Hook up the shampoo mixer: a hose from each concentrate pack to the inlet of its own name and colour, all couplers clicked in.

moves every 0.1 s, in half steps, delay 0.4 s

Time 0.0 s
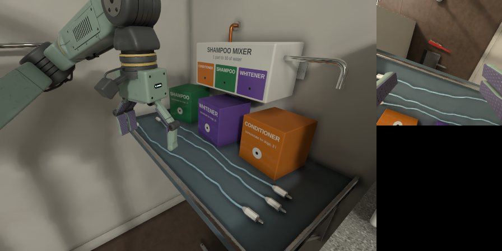C525 R479547338500600500418500558120e405514382

hold
B504497500
B513489500
B525479500
B534472500
B539468500
B537470500
B530475500
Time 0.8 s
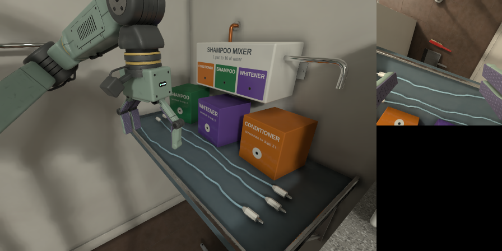C525 R485547339500600500418500558120e411514384

B519484500
hold
hold
hold
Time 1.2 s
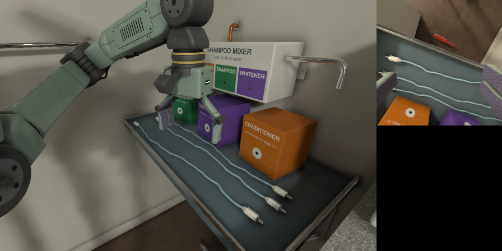C525 R505547345500600500418500558120e431514390

hold
hold
hold
hold
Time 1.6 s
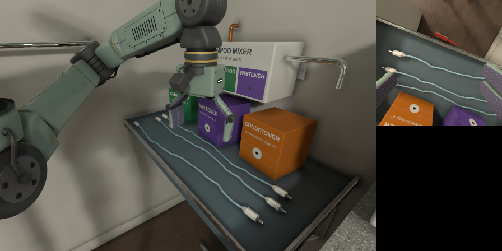C525 R506547345500600500418500558120e433513390

R500494500e500494500
R500480500e500480500
R500466500e500466500
R500462500e500462500
R500472500e500470500
R500488500
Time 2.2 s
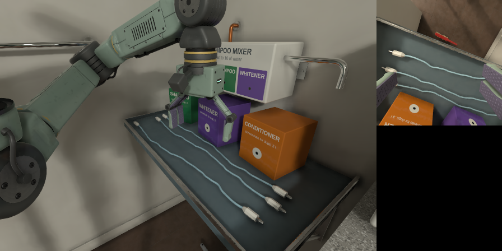C525 R506547345500600500418500558120e433513390

hold
hold
hold
R500500500
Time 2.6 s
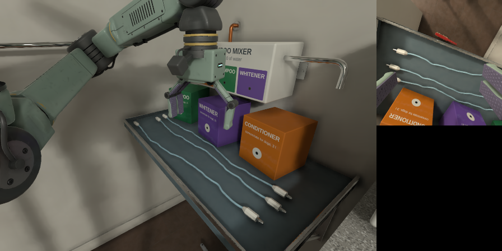C525 R506539345500600500418500558120e433506390

hold
R499502496498498500500
R497502490494496501500
R496502483492496501500e492494499
R493502477488494500500e486490498
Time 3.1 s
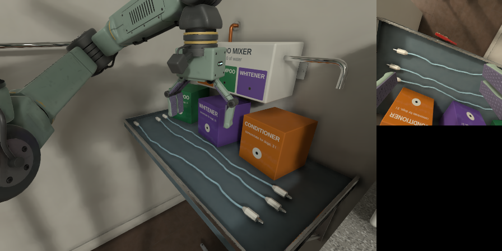C525 R506539345500600500418500558120e433506390

R490502470484490502500e484492500
R489502462479486503500e482492500
R488500456477484503500e478490497
R487498450473480504500e476492497
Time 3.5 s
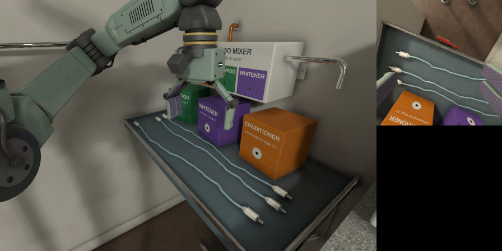C525 R506540343500600495417502555120e432506390

R486494444469476506500e474490496
R486490440465472507500e470490496
R489484434460468511500e468488496
R491478432458464514500e467486493
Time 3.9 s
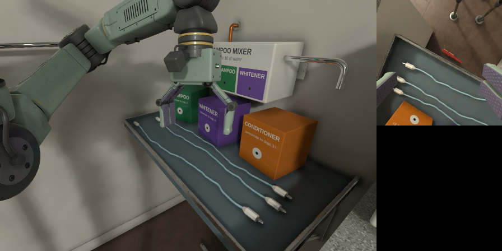C525 R503540332499597478410509543120e427503389

R493470432455460516500e465488493
R499460433451454520500e461490493
R506454438448450523500e459488490
R518446444446444529500e457484486
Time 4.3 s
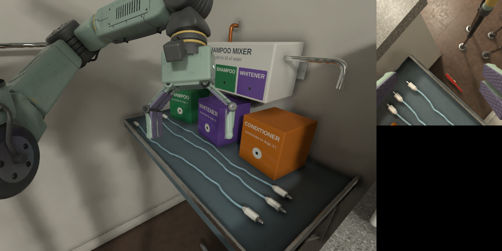C525 R500538320500589455403511521120e422501388

R529440453443442533500e457484486
R539436467441436536500e456484484
R550436487438430540500e454484482
R560440506435428544500e454484480
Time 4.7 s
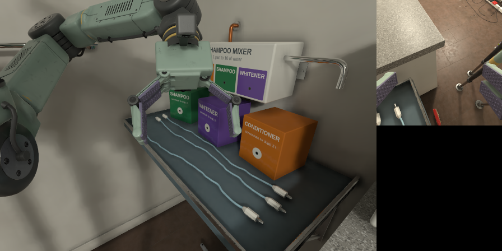C525 R502527305510566425402492480120e412496385

R567446527431426549500e457484478
R567454541428428553500e461486478
R560462547426434554500e468488482
R552470546423442558500e474490484
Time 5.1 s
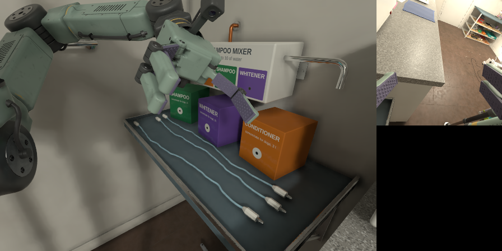C525 R512514301537536414430450449120e403491381

R540476536421450560500e482494487
R529482522419458558500e487496492
R522490515415462559500e489496492
R516502512417466559500e491498495
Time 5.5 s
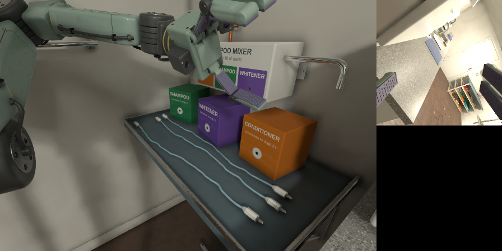C525 R524506309564516425478410462120e397488377

R511516510419468562500e491498495
R505530507419468564500e493496495
R499542504421468564500e493496493
R493552505422468566500e491496493
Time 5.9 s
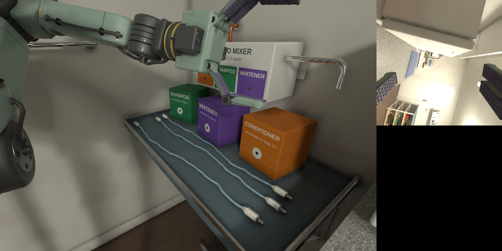C525 R530504314582507443529409530120e394486374

R486560512426462569500e489498492
R482560530440456567500e486502496
R481548552464456558500e484510500
R481528566486462543500e483518506
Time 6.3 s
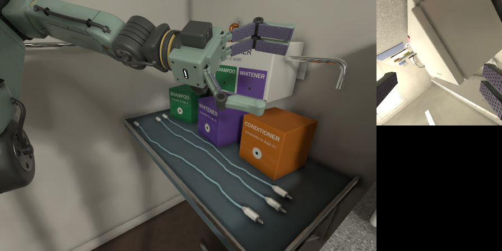C525 R530512315588518456548463580120e392486373

R478512576497466534500e483522508
R471504581502466533500e483520506
R461500577502466531500e485518504
R456498571502466529500e485518506
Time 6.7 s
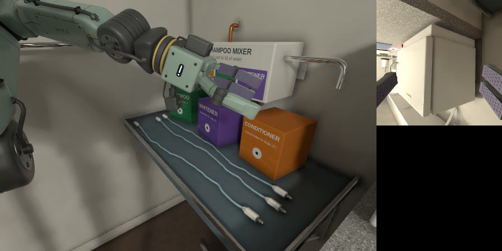C525 R527522323587541472529505596120e390486372

R451496566500468526500e488516502
R445494561500470526500e486516502
R440492558501470524500e488516502
R438492552499472524500e488514502
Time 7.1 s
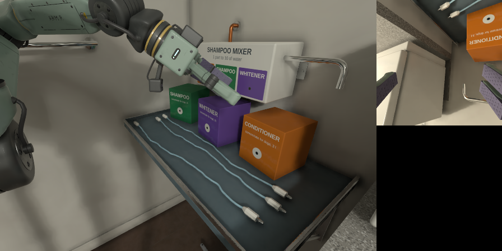C525 R518523341578562495498509600120e385492374

R439492546499474522500e490512503
R440492542499476520500e492514503
R438490538499478520500e492512501
R441492532498480518500e492512501
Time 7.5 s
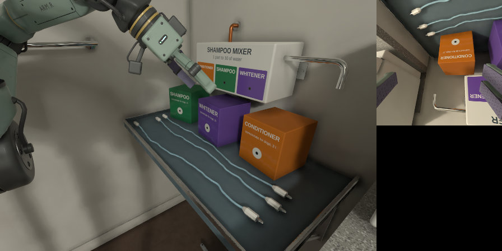C525 R505521353565575510475509597120e382496375

R446490527498482516500e494508501
R448492523500484514500e494506499
R455492520500486514500e498504500
R459492517498486512500e498504500
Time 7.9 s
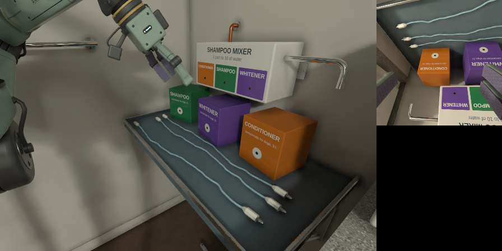C525 R492520361552584518459506591120e379500375

R466494513499488510500e498504500
R470494512501492508500e498504500
R479496509501494506500e498502500
R485498506499496504500
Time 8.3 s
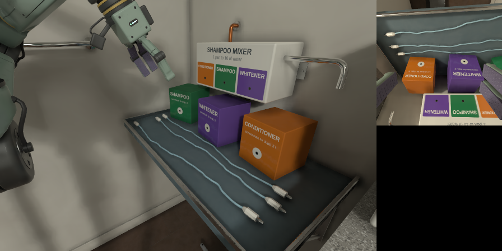C525 R482518365542588521450503586120e378502375

R492498503
R496500501500498502500
R500500500
hold
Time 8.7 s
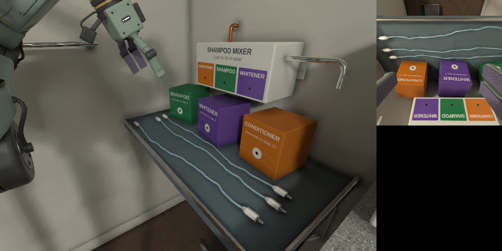C525 R476517367536590524444500583120e377503375

hold
R517502496500500500460
R538506491500504500460
R565520485502518502460
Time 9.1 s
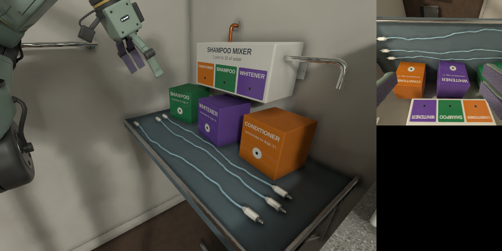C525 R475517367535591524443500582120e377502375

R585536481506534503460
R598552479507548505460
R600562477507554505460e587520544
R600568475505556505460e589528541
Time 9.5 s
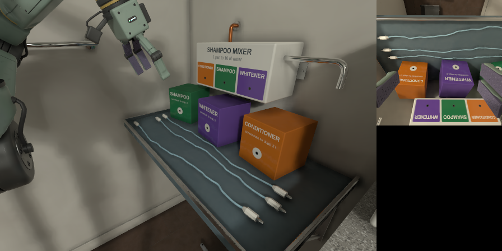C525 R483519365535591522448499585108e383500378

R596566477505556505460e590534537
R598568477508556503460e594538533
R596568477508556503500e595538525
R594568477507556505500e596542519
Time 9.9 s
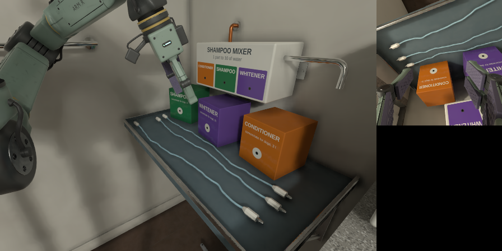C525 R501529361537592514478494597077e397502385

R598570477507558505500e601542512
R600570477507556505500e602540504
R598568477506556503500e599542497
R594572479506556503500
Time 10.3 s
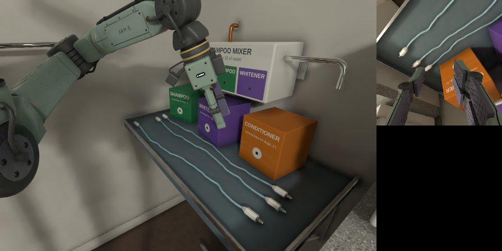C525 R524546356536593502524489596036e423511392

R585574481508554503500
R569578483508546503500
R550578489506534503500e550542489
R525558497502516500500e523530495
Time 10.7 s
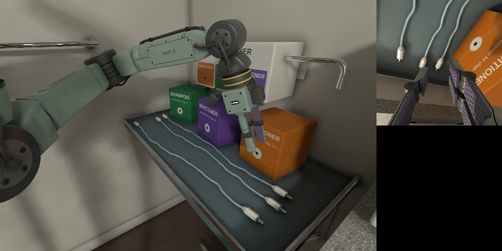C525 R542559351532594492557487581032e440518393

R508538499e504518501
R500518500
R500506500
hold
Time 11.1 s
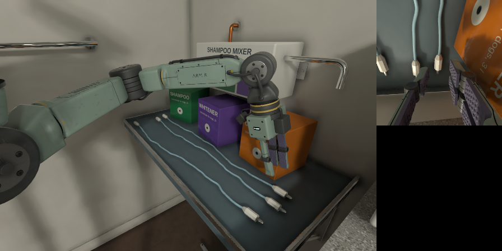C525 R556576348526596487579487560032e457529389

hold
R505506495505494509500
R512514489510488517500
R514526488513482524500
R509536495513482524500
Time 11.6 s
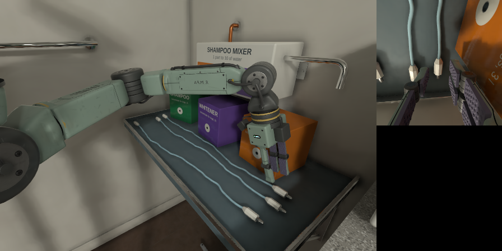C525 R556578348526596488579486560032e456530390

R506540499510488516500
R504536501
R500524502e504506499
R500516500500502500494e500502500
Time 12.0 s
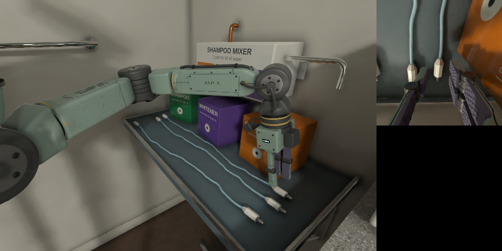C525 R558582347514599496574492567032e468527384

R495506495496510499500e495504503
R487504492494518499490
R483500494488520498500
R487498494482518496500
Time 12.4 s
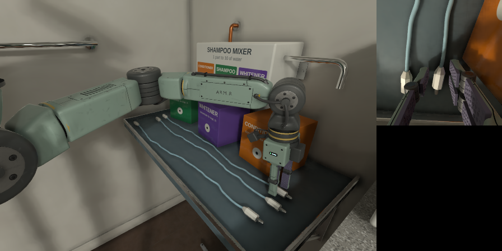C525 R558589347510600500572493569032e470528383

R490498497479514493500
R494500501477508491500
R498500502485504494500
hold
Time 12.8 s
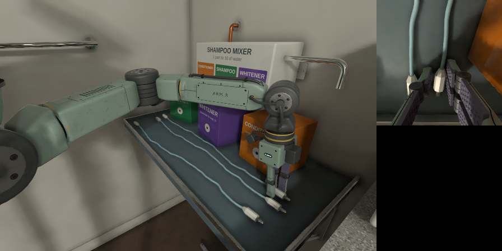C525 R556590346510599494579496561022e467530385

R500504500498500500500
hold
hold
R500504500500500500477
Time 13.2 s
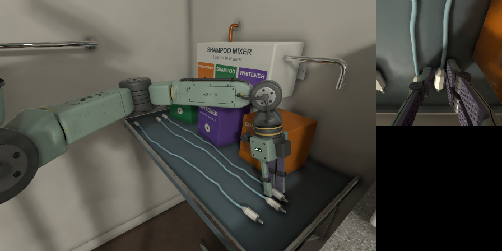C525 R555589345515597479583500555022e461537388

hold
hold
R500502498500500502500
hold
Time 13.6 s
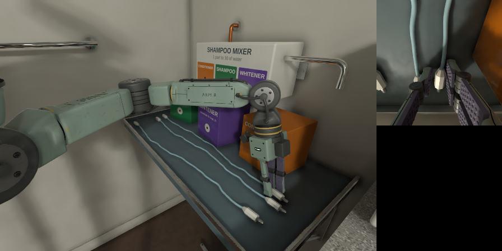C525 R555589345515596478583499555022e460537388

hold
hold
hold
hold
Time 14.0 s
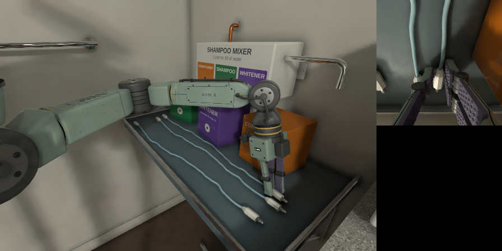C525 R555589346515597479583499555017e461537388

hold
R498488502
R495470505500498500500
R492448513500484500500e487466504
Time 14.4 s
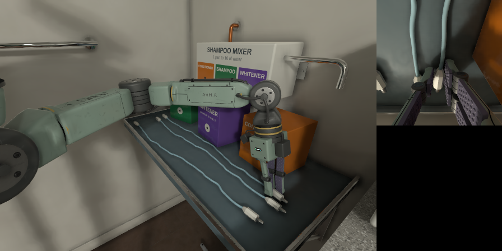C525 R555589345515597479583500555017e461537388

R489434519500466500500e477452507
R485430524500454500500
R482434532500448502500
R479440537500446502500
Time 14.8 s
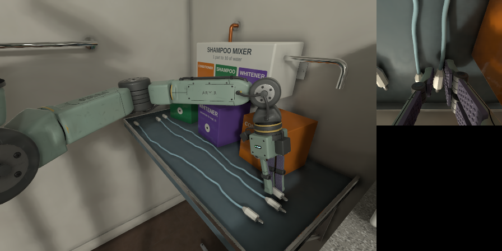C525 R555586346515597478583500556017e460536388

R476442539500446500500e459454506
R474444543500446500500e457452504
R472446545500446500500e457456502
R472450545500446500500e462458499
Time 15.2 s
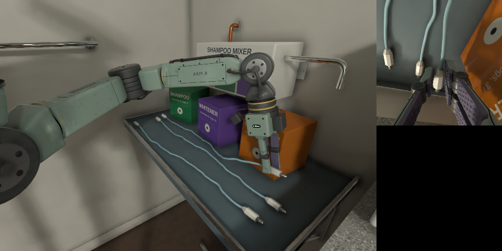C525 R551572351520597484562500578017e454526390

R471448547500444500500e464454495
R474448545500446502500e469456494
R474446545500446500500
R472446545500446500500e478480497
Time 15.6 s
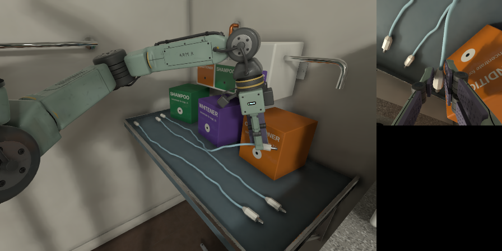C525 R546560360525597493526500596017e445517391

R471450547500446500500e484488498
R473450549500444502500e485474492
R475448549500446502500e488460486
R483452548500458500500
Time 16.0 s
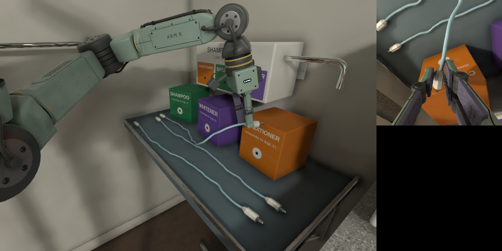C525 R540549370526596504485500599017e438507390

R496462546502470500500e507488493
R509478538502484500500e520508499
R517494523e524516503
R513500512500500500500
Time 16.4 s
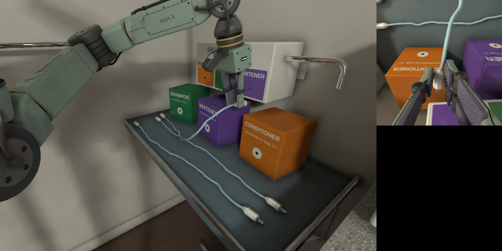C525 R534538380522597513448500585017e435502388

hold
hold
hold
R505500505
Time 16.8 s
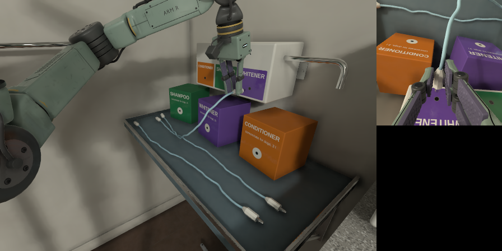C525 R535532388520597516436500577017e438503388

R513500510500498500500
R516500512
R518500513
R519500511502500498500
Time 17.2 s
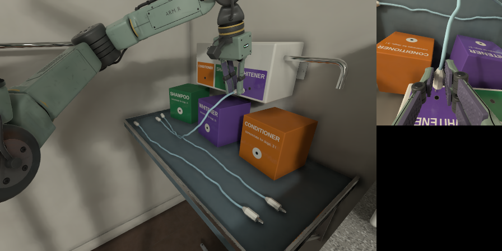C525 R536532388520597516436500577017e438503388

R516500512
R516500512
R518500513
R524500517503500496500
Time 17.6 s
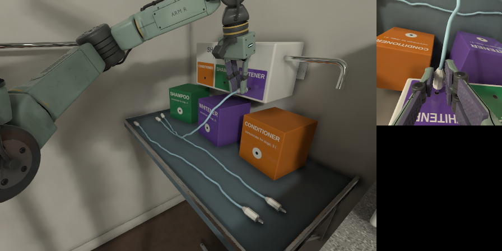C525 R540532391520596517436500577017e442503387

R526500520
R529500522
R527502522505498493500
R528502520
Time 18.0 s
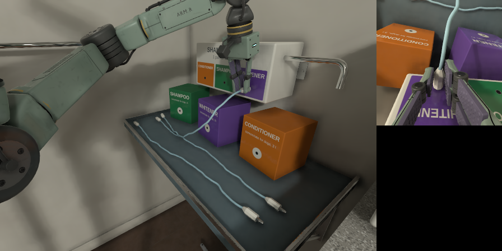C525 R542532393519597517436500577016e445503387

hold
hold
hold
R513502510505498493500
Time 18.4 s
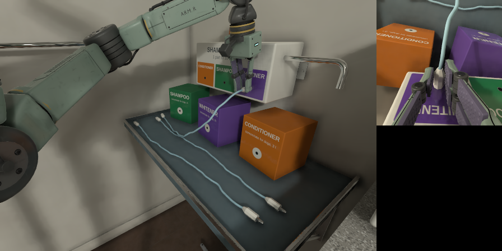C525 R543532393518597516437499577017e447504386

R502502502e479494503
R498502500503498494500
R496502499
hold
hold
